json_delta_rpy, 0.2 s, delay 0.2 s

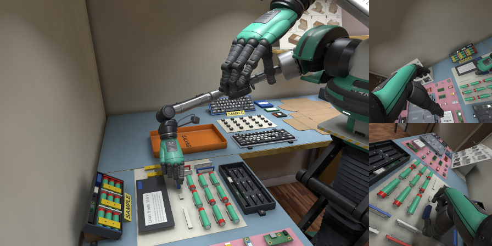R 582 -249 34, -1 0 -100, 24 97 0, 28, tips 15 17 109, 16 76 109, 6 44 71, -10 40 63, -21 40 58. L 519 -9 408, 0 0 -100, -100 0 0, 96, tips 15 12 123, 21 -106 124, 4 -106 125, -13 -107 122, -28 -104 102. Base. Camera 833 347 531, -39 -82 -41, -90 44 -3

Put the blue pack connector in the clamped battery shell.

{"right": {"position": {"x": -0.5, "y": 0.2, "z": -0.8}, "rotation": {"roll": 0.1, "pitch": -0.3, "yaw": 0.0}, "thumb": {"thumb_x": 0.3, "thumb_y": -0.6, "thumb_z": -1.4}, "index": {"index_x": 0.0, "index_y": 1.0, "index_z": -0.9}, "middle": {"middle_x": 0.0, "middle_y": 0.0, "middle_z": 5.6}, "ring": {"ring_x": 0.1, "ring_y": -0.2, "ring_z": 3.7}, "little": {"little_x": -0.2, "little_y": -0.1, "little_z": 2.7}}}
